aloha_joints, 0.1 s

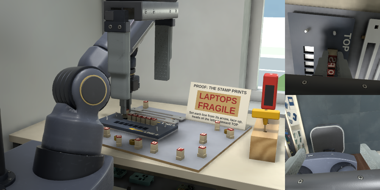R joints -24 11 13 90 -18 92 38, 364 -98 338, 0 0 -100, 0 -100 0, 110. L joints 61 31 -63 95 43 57 35, -45 626 58, 0 0 -100, 15 99 0, 16. Torso joints 530. Base. Camera 553 -505 427, -41 88 -24, 90 43 1
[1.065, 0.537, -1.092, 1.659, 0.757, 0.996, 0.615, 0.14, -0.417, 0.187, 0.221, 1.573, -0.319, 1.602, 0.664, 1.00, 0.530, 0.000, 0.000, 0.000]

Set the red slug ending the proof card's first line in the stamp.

[1.066, 0.539, -1.090, 1.659, 0.759, 0.995, 0.614, 0.06, -0.417, 0.187, 0.221, 1.572, -0.319, 1.602, 0.664, 1.00, 0.530, 0.000, 0.000, 0.000]
